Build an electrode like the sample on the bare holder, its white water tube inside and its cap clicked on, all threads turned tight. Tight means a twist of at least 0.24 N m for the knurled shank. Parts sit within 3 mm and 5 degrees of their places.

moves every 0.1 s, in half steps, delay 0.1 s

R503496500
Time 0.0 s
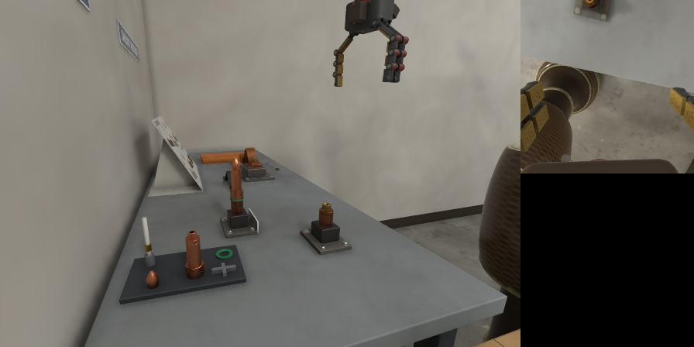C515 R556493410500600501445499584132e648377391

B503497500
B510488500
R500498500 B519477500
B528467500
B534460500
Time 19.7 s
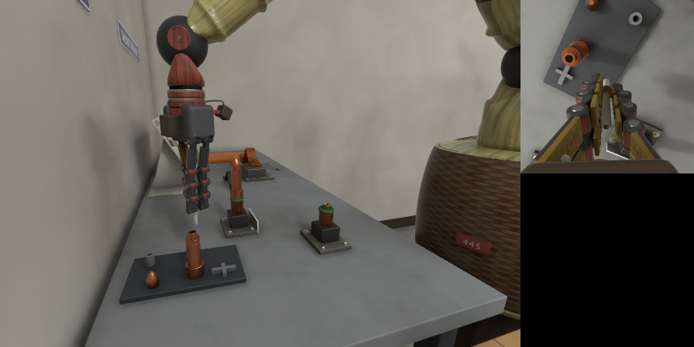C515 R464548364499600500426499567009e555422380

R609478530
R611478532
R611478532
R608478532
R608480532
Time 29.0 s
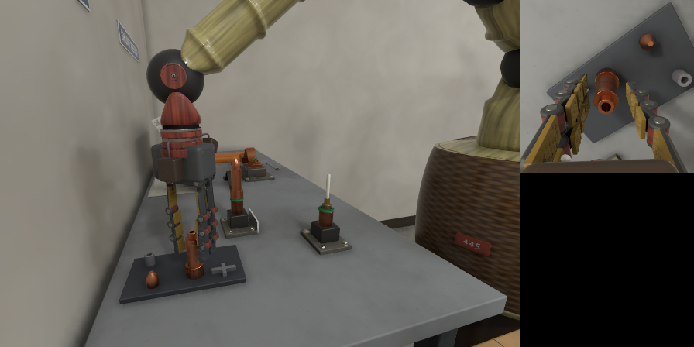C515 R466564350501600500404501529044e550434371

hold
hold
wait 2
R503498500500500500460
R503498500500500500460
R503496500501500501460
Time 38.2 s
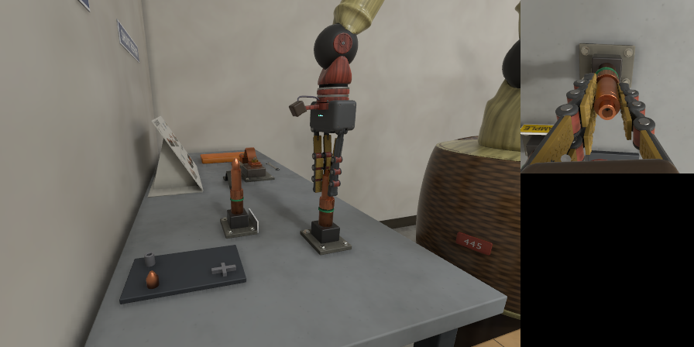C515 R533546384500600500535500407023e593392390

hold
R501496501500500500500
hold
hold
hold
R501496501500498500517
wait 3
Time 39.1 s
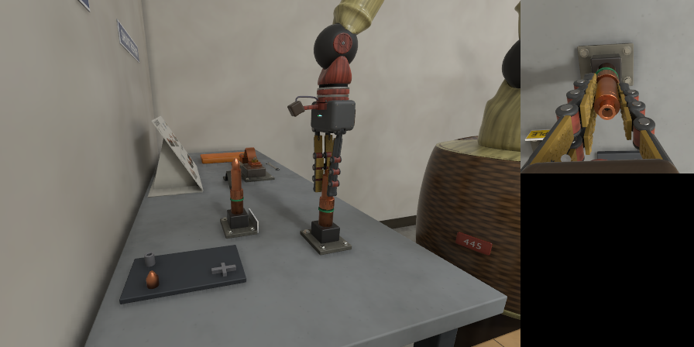C515 R533546384500600500531500405023e593392390

hold
hold
hold
hold
R503498500500498500500
R503504500500462500500
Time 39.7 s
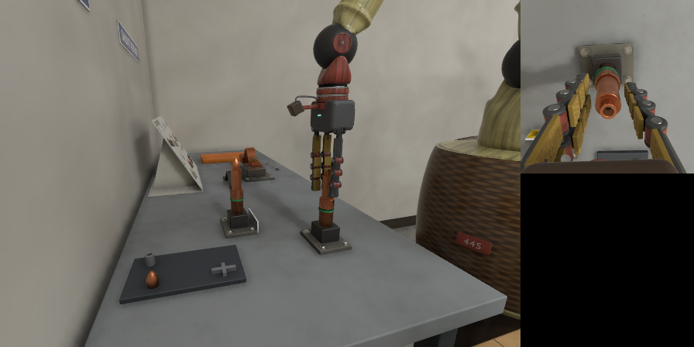C515 R533546384500600500531500405041e594392390

R501510501501416501500
R501514501501390501500
R501514501500386500500
R503514503500384500500
R503514503500384500500
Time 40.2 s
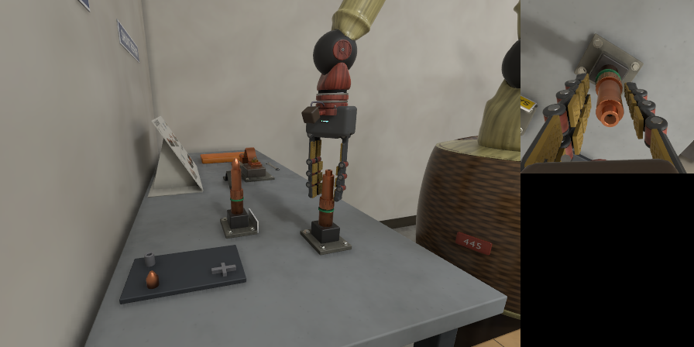C515 R533549384500600501585500447041e591394390

R504512501500384500500
R503512500500384500500
R501508501500384500500
R501502501499384499500
R501498501499386499500
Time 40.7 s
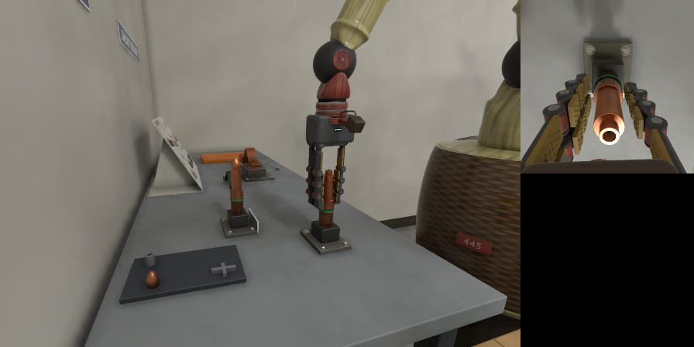C515 R533553384500600501588500547041e589396389

R503496500500386500500
R503496500499384501500
R503496500500384500500
R503498500500384500500
R503498500500384500500
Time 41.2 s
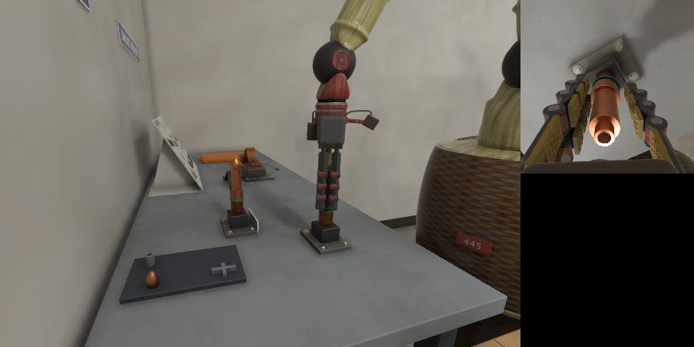C515 R533553385500600501505499600041e589396390

R503496500500384500500
R503496500500384500500
R503496500499384499500
R503498500499384499500
R500498500500386500500
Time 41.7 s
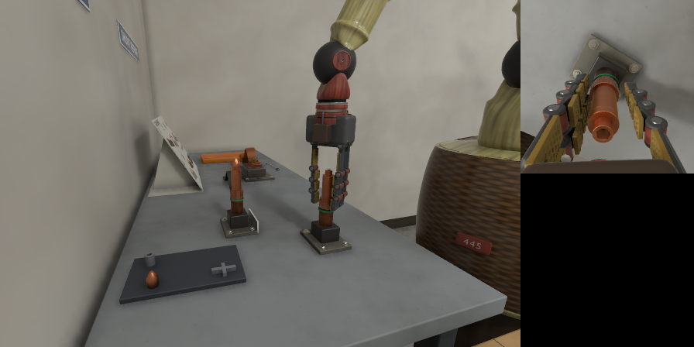C515 R533553384500600500416500554041e588396390

R501496501500386500500
R503496500500384500500
R503496500499384501500
R503498500499384501500
R503496500500384500500
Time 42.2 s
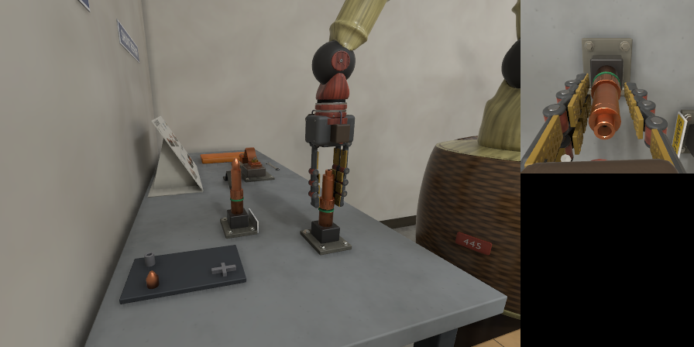C515 R533554384500600501411500455041e588396390

R503496500500384500500
R501496499500388500500
R503498500500422500500
R503498500500466500500
hold
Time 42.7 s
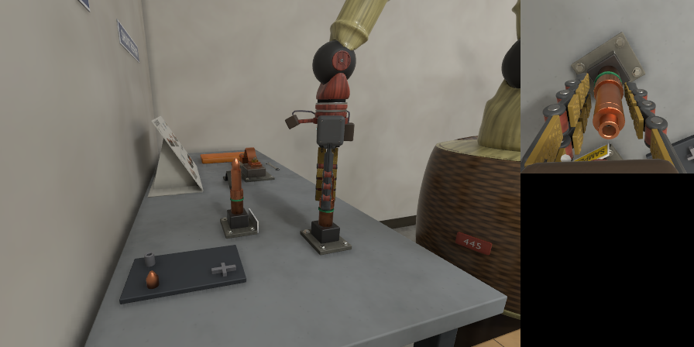C515 R533553384500600501485501401041e588396389

hold
hold
R503496500
hold
hold
R501496501
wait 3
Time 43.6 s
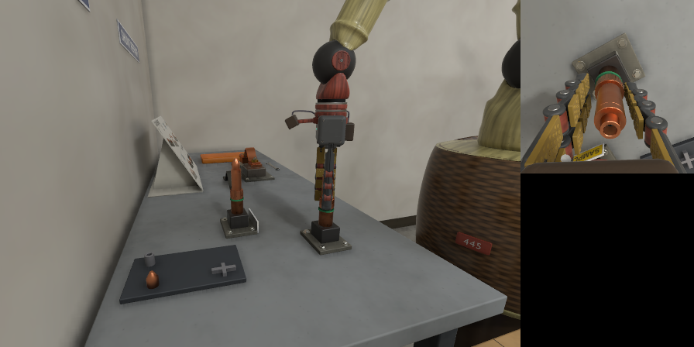C515 R533553385500600501487501401041e589396390

R503496500500500500460
hold
hold
hold
hold
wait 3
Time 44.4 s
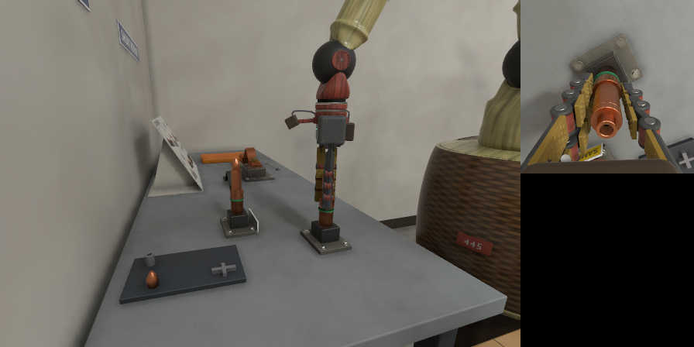C515 R532553384500600500487500401031e589396390

R504496504500518500500
R504496504500562500500
R504496504500602500500
R504496504500620500500
R506496502500624500500
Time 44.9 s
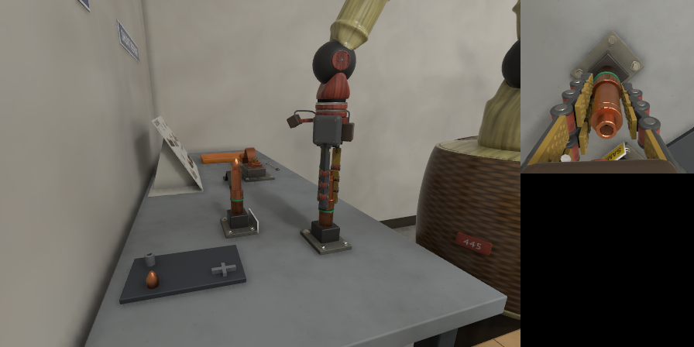C515 R533553384500600500451500413031e589396390

R504496501501624499500
R504496498501624499500
R504496498500622500500
R501498499500622500500
R501498499500622500500
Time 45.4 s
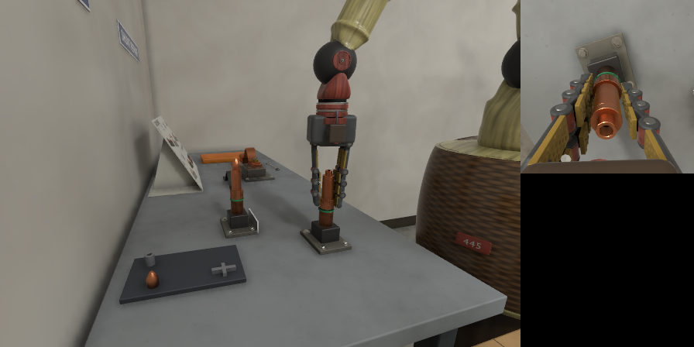C515 R533553385500600500400500505031e589396390

R500498497500622500500
R499498499500622500500
R499498499500622500500
R497498500501622501500
R497498500500622503500
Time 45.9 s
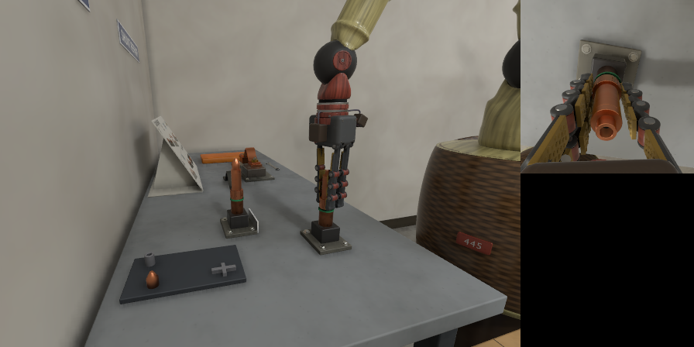C515 R534553384501600500459500591031e588396390

R497496503500624503500
R497496503500624503500
R497496503501622501500
R497496503501622501500
R499496504501622501500
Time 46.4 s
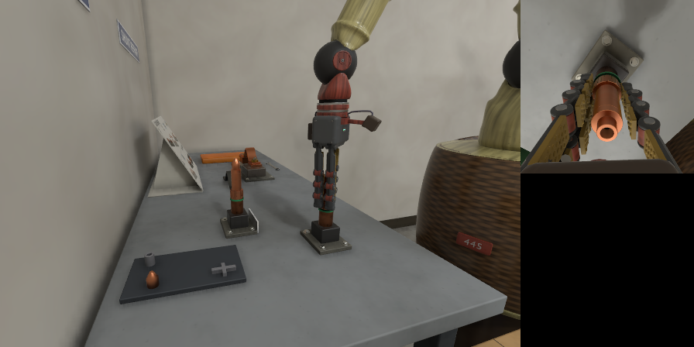C515 R534554384501600500563500578030e589396390

R499496504501622501500
R499496504501622501500
R500496506503622500500
R500496506503622500500
R500496506503622500500
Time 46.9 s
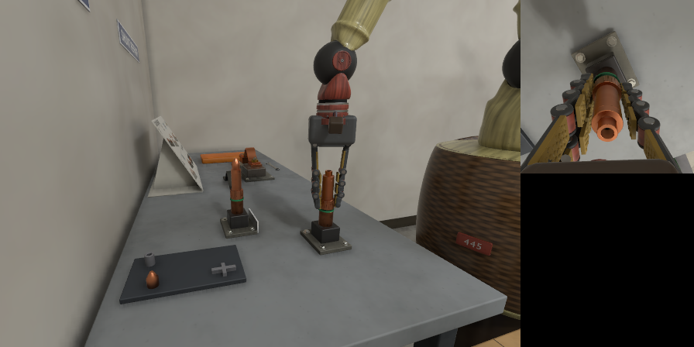C515 R533554384500600500598500479030e589396390

R502496504503622500500
R502496504503608500500
R502496504500574500500
R502496504500540500500
R502496504500516500500
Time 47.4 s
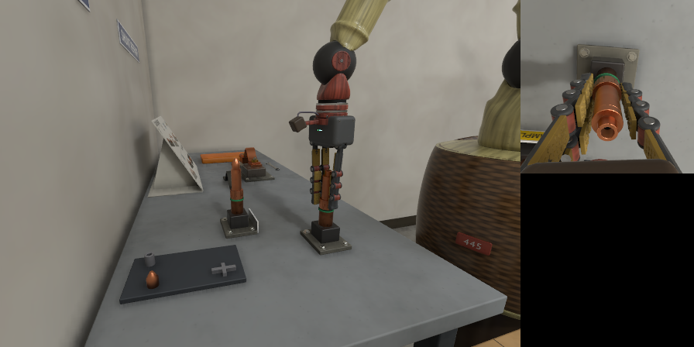C515 R533554384500600500539500408030e589396390

hold
hold
R501498501500500500500
hold
hold
hold
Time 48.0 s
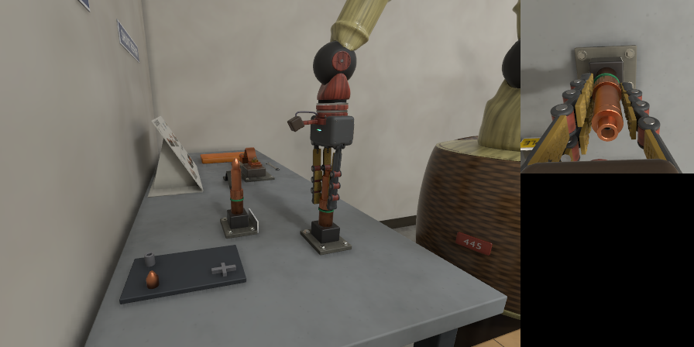C515 R533554384500600500532500405030e589396390

R501498501500500500500
hold
hold
hold
R501498501500500500511
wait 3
R503496500
hold
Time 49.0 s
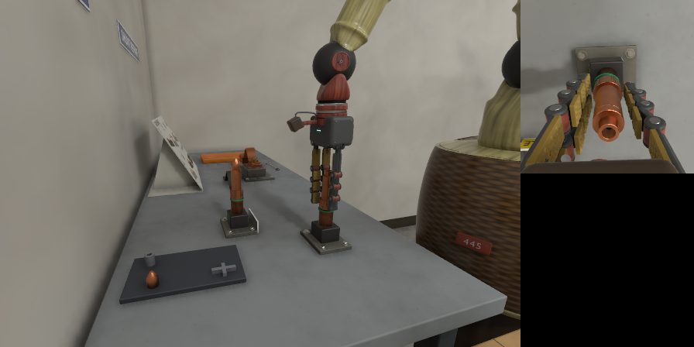C515 R533554384500600500532499405041e588396390

R503496500500494500500
R503496500501456501500
R503496503501414501500
R503496503500390500500
R503496503499384499500
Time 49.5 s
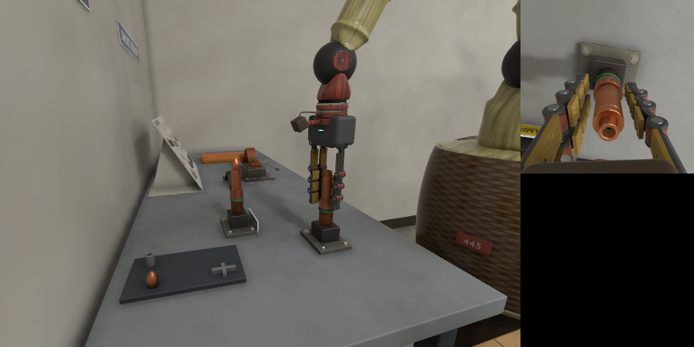C515 R533554384500600500559500419041e589396389

R503496500500384500500
R503498500500384500500
R503498500500384500500
R503498500499384499500
R503496500497384500500
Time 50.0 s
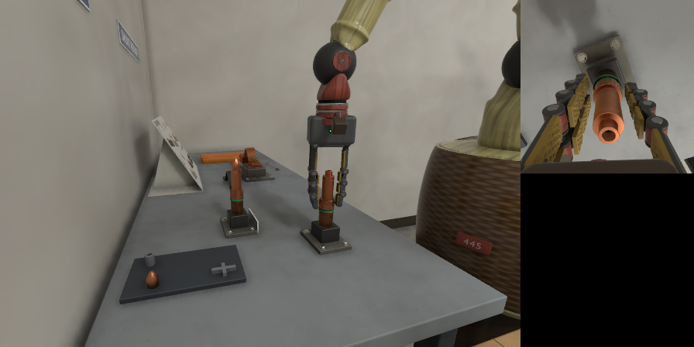C515 R533554384500600501599500510041e589396389

R501496501499384501500
R501496501499386501500
R503496500500386500500
R503498500500384500500
R503498500500384500500
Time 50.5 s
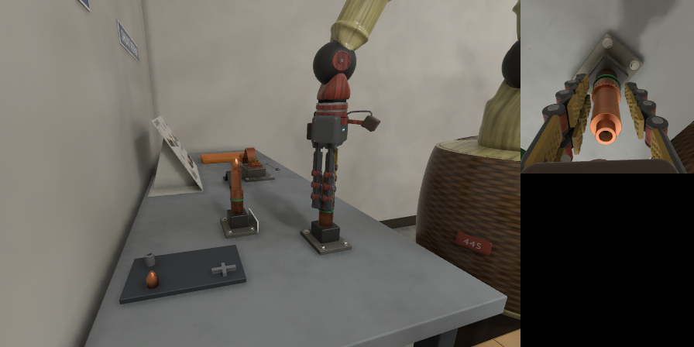C515 R533554384500600500542500591041e589396390

R503498500500384500500
R503496500500384500500
R503496500500384500500
R503496500499384501500
R503496500499384501500
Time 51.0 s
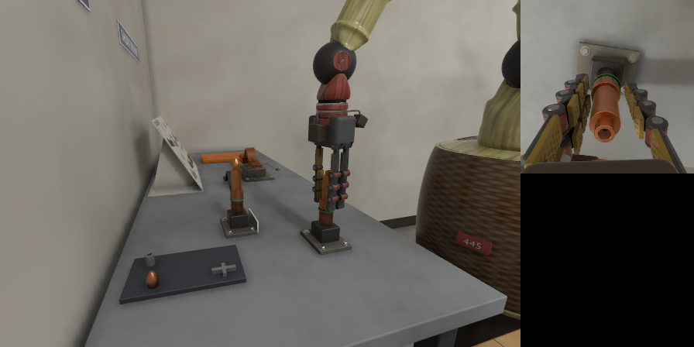C515 R533554384500600501442500582041e589396390

R501498501500386500500
R501498501500384500500
R501498499500384500500
R503496500500384500500
R503496500500384500500
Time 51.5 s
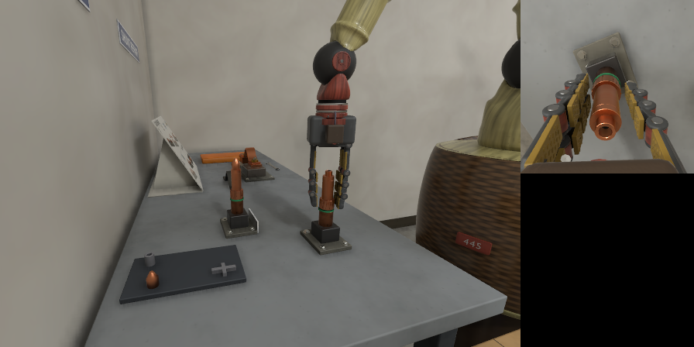C515 R533554384500600500400500491041e589396390

R503496500499384499500
R503496500497386500500
R503496500499386501500
R503498500499390501500
R503498500500426500500
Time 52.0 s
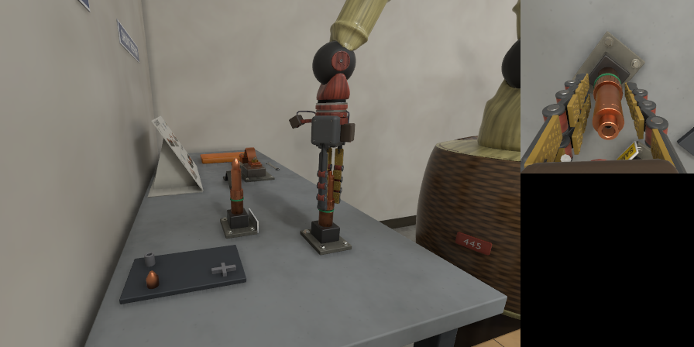C515 R533554384500600500457500410041e589396390

R503498500500470500500
R503496500500494500500
R503496500
hold
R501496501500500500460
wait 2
